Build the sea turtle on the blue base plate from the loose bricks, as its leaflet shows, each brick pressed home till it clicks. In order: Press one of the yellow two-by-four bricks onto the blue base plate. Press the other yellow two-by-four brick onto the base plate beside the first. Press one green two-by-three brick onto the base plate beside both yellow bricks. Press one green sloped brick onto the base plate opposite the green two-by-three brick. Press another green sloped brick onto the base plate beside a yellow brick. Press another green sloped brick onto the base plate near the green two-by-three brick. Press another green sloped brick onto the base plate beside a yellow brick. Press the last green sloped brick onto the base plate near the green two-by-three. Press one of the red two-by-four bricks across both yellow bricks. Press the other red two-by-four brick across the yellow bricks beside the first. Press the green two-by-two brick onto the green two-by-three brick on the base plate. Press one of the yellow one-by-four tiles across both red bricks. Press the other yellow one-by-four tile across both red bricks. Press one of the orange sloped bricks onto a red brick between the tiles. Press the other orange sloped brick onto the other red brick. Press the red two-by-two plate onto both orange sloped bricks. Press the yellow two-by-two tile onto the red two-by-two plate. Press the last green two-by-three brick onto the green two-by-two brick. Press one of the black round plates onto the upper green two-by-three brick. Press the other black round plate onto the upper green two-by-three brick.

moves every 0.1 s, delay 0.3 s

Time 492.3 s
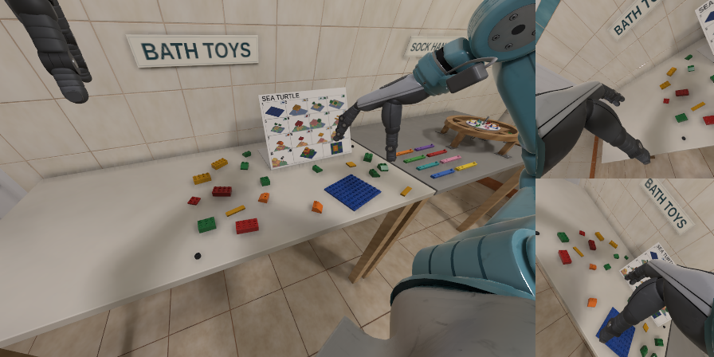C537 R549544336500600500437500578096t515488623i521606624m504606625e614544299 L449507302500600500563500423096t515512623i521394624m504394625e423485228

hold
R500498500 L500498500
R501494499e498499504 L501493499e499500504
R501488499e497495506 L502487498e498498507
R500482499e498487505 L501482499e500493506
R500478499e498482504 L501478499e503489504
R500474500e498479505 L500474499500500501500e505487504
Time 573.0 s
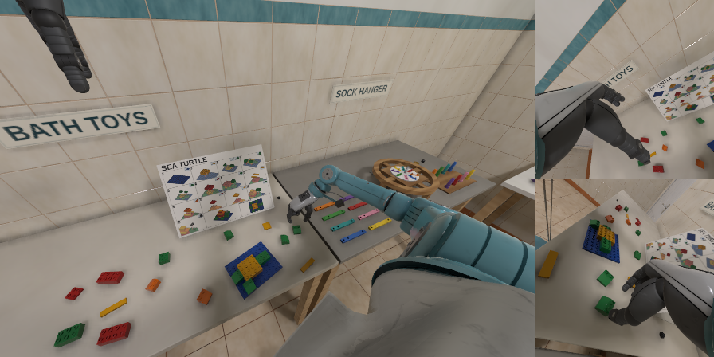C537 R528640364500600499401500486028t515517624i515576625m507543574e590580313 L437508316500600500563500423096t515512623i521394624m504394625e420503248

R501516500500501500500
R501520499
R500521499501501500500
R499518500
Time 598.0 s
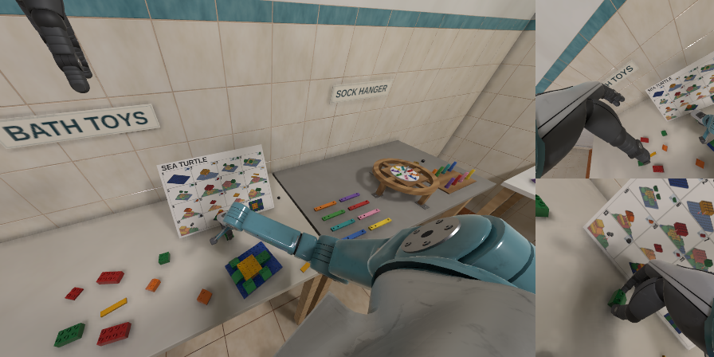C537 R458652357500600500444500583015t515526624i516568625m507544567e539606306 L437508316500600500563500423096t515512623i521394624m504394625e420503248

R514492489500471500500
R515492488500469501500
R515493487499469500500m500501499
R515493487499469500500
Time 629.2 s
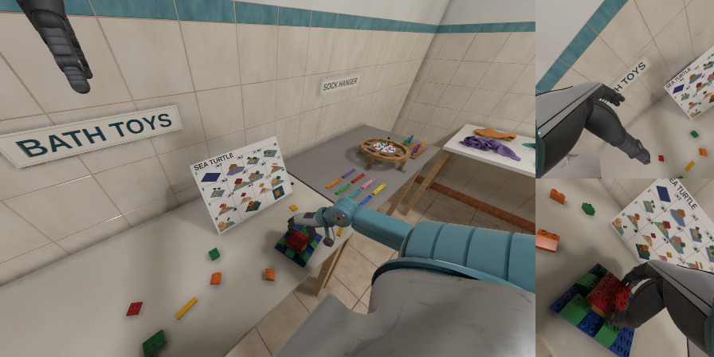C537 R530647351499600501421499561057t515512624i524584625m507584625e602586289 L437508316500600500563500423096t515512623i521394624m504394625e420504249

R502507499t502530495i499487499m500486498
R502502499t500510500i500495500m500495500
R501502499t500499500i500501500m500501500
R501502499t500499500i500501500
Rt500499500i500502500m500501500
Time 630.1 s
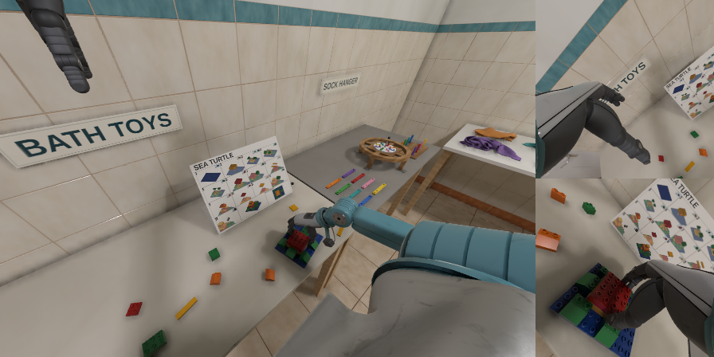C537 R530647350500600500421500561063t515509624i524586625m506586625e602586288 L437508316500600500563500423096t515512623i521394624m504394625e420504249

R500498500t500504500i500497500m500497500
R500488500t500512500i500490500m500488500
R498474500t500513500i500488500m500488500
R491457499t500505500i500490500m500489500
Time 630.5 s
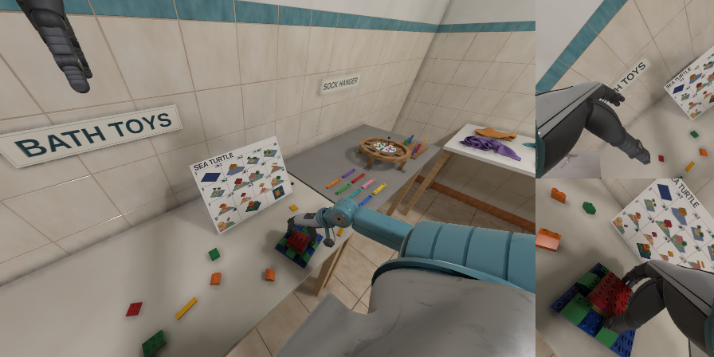C537 R530647350500600500421500561074t515503624i524591625m507593625e602586288 L437508316500600500563500423096t515512623i521394624m504394625e420503249

R481447497499502500500t500503500i500495500m500495500
R465451494499504500500t500499500i500499500m500499500
R451463492500505500500t500507500i499497500m500498500
R442479491500506500500t500501500i500499500m500499500e462517539
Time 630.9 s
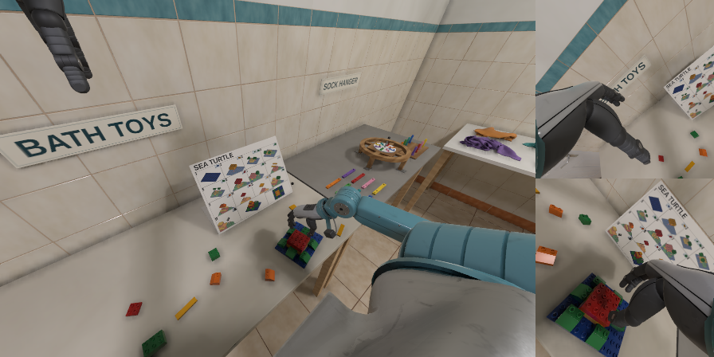C537 R526630349500600500421500562049t515514624i524578626m506578625e603582292 L437508316500600500563500423096t515512623i521394624m504394625e420504249

R439491491499507500500t500503500i500497500m500498500e447529533
R436500490499507500500t500499500i500501500m500500501e436536523
R434506490500506500500i500501500m500501500e431535514
R434511489500506501500i500501500m500501500e430531505
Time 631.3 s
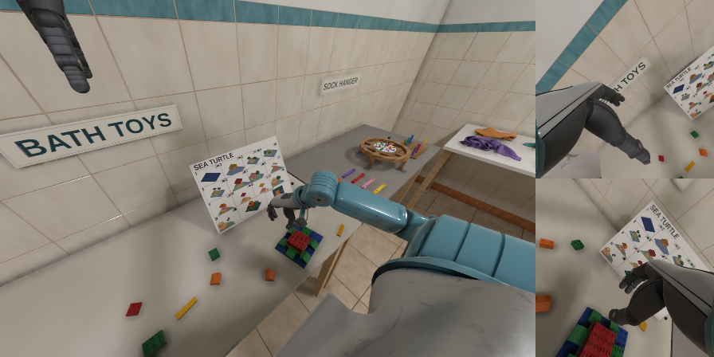C537 R506619346500600499426501568044t515517624i524577626m506577625e594585304 L437508316500600500563500423096t515512623i521394624m504394625e420503248

R435516489500506501500
R437521489500506500500
R440525490501505500500m500499500
R449528491501505501500
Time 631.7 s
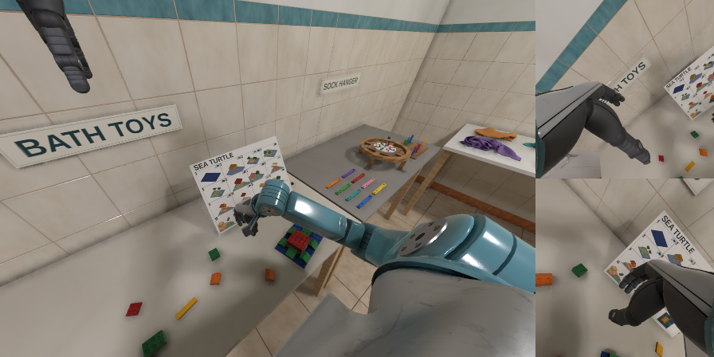C537 R478623341500600498434501575045t515517624i524577626m506577625e565599311 L437508316500600500563500423096t515512623i521394624m504394625e420503248

R460530493500504501500
R476526496
R489519498
R497512500
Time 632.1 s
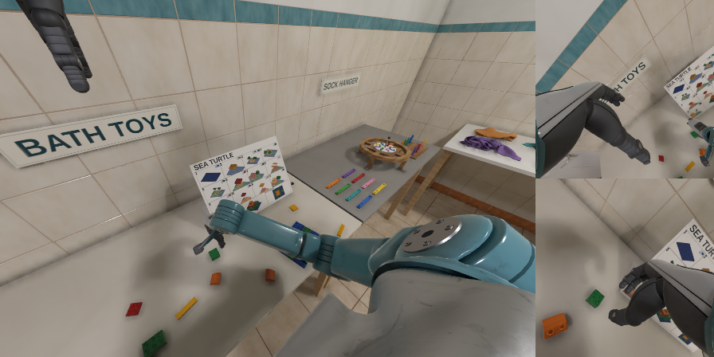C537 R454633337501600499440501580045t515517624i524577626m506577625e540605307 L437508316500600500563500423096t515512623i521394624m504394625e420503248

hold
R501501500
hold
R501500500500501500500
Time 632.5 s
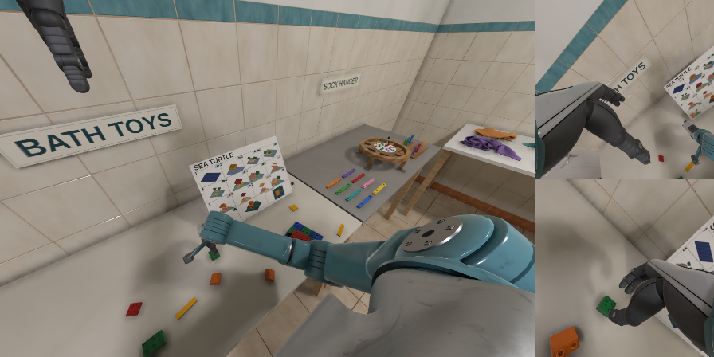C537 R449640336500600499441501581045t515517624i524577626m506576625e534607304 L437508316500600500563500423096t515512623i521394624m504394625e420503248

hold
hold
R500508500
R501516500501501500500
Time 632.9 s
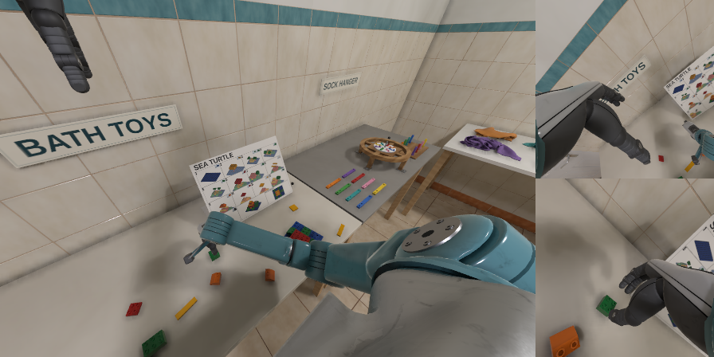C537 R449640336500600499441501581045t515517624i524577626m506576625e534607304 L437508316500600500563500423096t515512623i521394624m504394625e420503248

R501521500
R500522500501501501500
R500518500
R500512500t500503500i500497500m500497500
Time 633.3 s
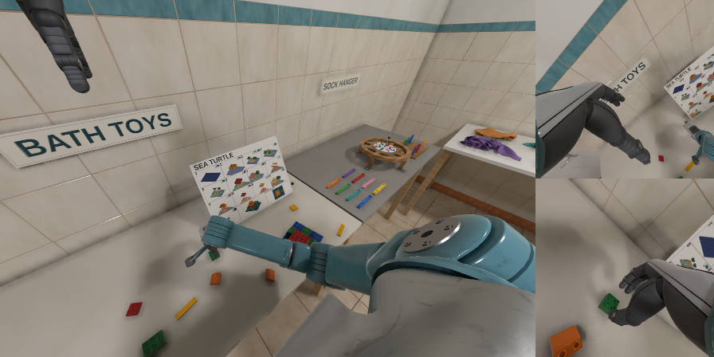C537 R449645336500600499442501582045t515517624i524577626m506576625e534607303 L437508316500600500563500423096t515512623i521394624m504394625e420503248

R500507500i500498500m500498500
Rt501514498i499493499m500493498
Rt500503500i500497500m500498500
R500500500t500507499i500495499m500495499
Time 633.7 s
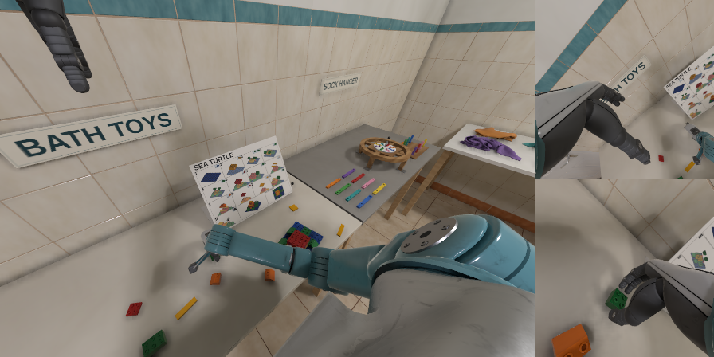C537 R449652336500600500443500582042t515518624i524576626m506575625e535609301 L437508316500600500563500423096t515512623i521394624m504394625e420503248

Rt501516496i499490498m500491498
Rt503529490i498484496m499484495
Rt503530488i498484495m499484494
Rt503531488i499483495m499484494
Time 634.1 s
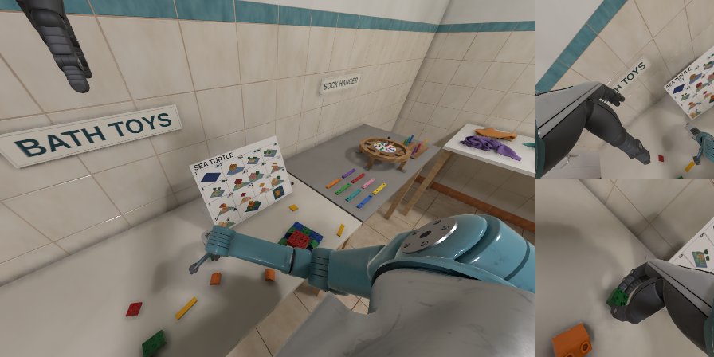C537 R449652336499600500443500582030t516526624i524570625m506570625e535609300 L437508316500600500563500423096t515512623i521394624m504394625e420503248

Ri499483495
hold
hold
hold
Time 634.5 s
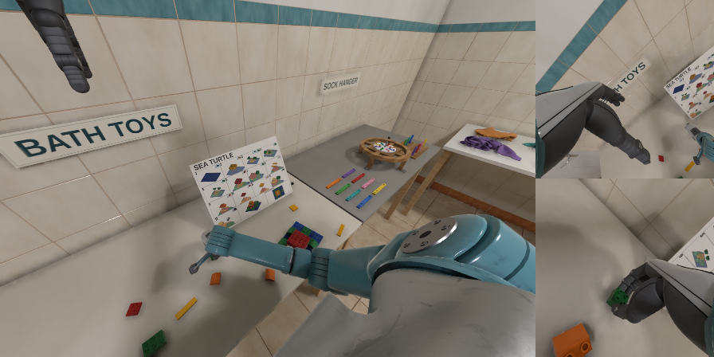C537 R449652336499600500443500582026t516528623i524568625m506568624e535609300 L437508316500600500563500423096t515512623i521394624m504394625e420503248

R503489501
R508477502e507496509
R523468506500498500500
R538463510500496499500
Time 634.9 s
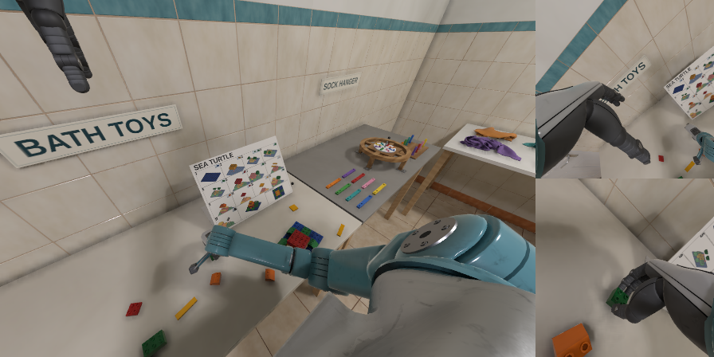C537 R450650337499600500443500582026t516527624i524568625m506568624e536609301 L437508316500600500563500423096t515512623i521394624m504394625e420503248

R548465513500495499500
R553468514500494500500
R556472514499494500500
R557475514499494499500
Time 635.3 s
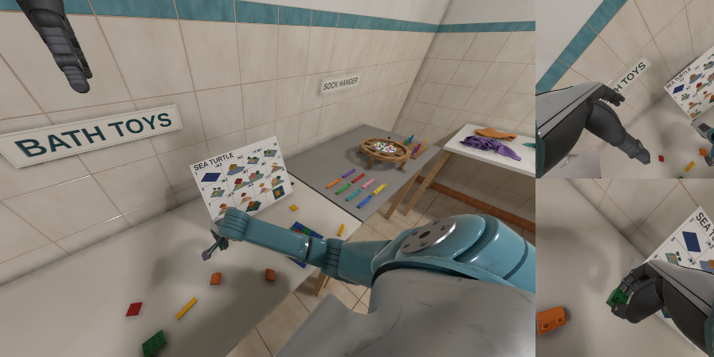C537 R461637340500600501440499580026t516527624i524568625m506568624e544607305 L437508316500600500563500423096t515512623i521394624m504394625e420504248

R558478515500494499500
R558481516500494500500
R559484516499494500500
R559487515499494499500
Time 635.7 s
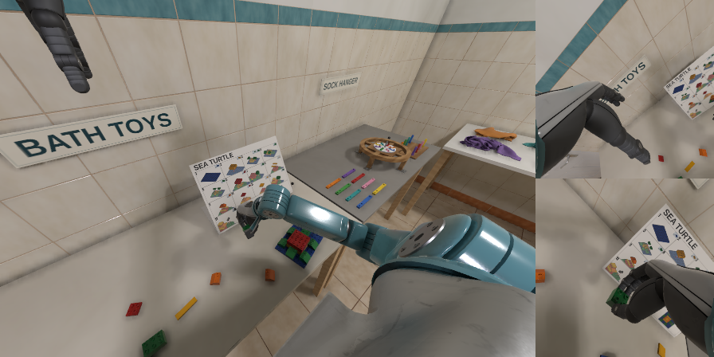C537 R485626346500600500433499574026t516527624i524568625m506568624e567599311 L437508316500600500563500423096t515512623i521394624m504394625e420504248

R558492515500493499500e545466480
R557499515500493500500e534484469
R555513515500495500500e524495467
R551525514500495499500
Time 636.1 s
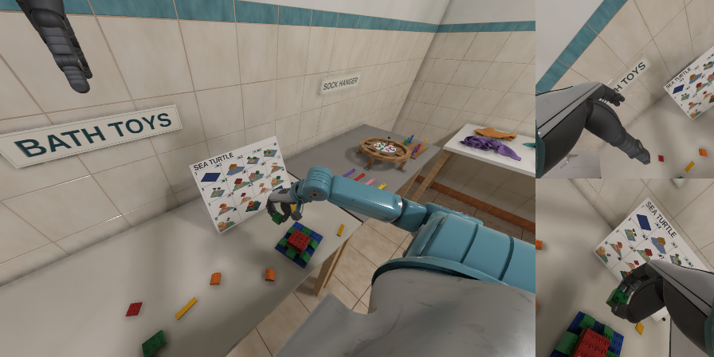C537 R511619352500600500426500567026t516527624i524568625m506568624e593580309 L437508316500600500563500423096t515512623i521394624m504394625e420504248

R538536510500496499500
R522541506
R509533502
R503520500
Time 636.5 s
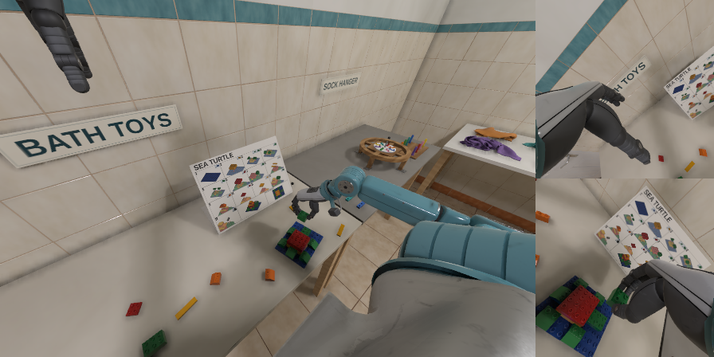C537 R533626358499600500420500560026t516527624i524568625m506568624e605576296 L437508316500600500563500423096t515512623i521394624m504394625e420503249

R501510499
hold
hold
hold
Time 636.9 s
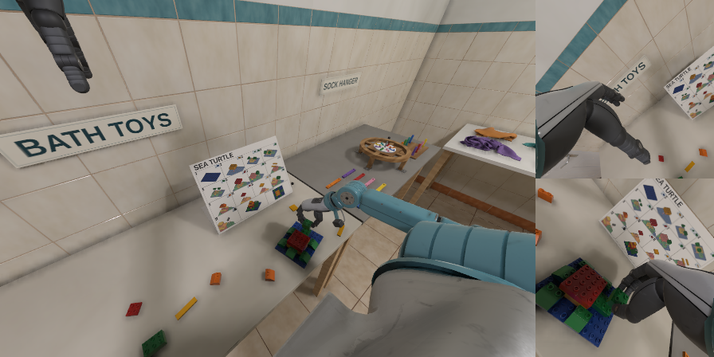C537 R537638359500600500420500560026t516527624i524568625m506568624e605579293 L437508316500600500563500423096t515512623i521394624m504394625e420504248

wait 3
R500507501
R500513501
R500513500501499500500
R500510500
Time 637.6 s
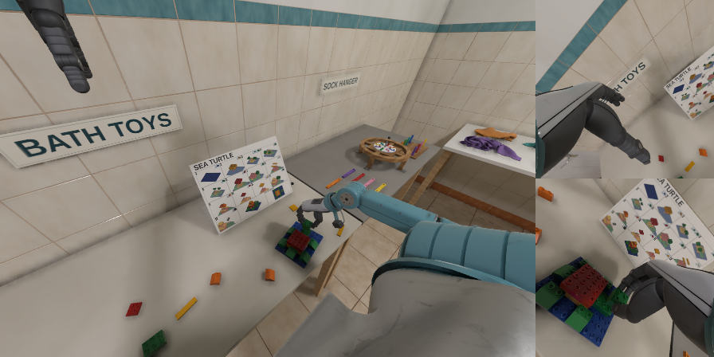C537 R537639359500600500420500560026t516527624i524568625m506568624e604580293 L437508316500600500563500423096t515512623i521394624m504394625e420503248

R500507500
R500505499
hold
hold
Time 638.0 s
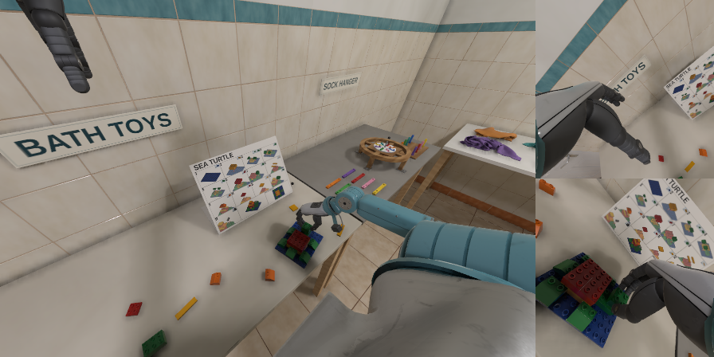C537 R537644359500600501419500559026t516527624i524568625m506568624e603581293 L437508316500600500563500423096t515512623i521394624m504394625e420503248

R500501500
R499501500
R499501501
R500501501
R501501501t502532487
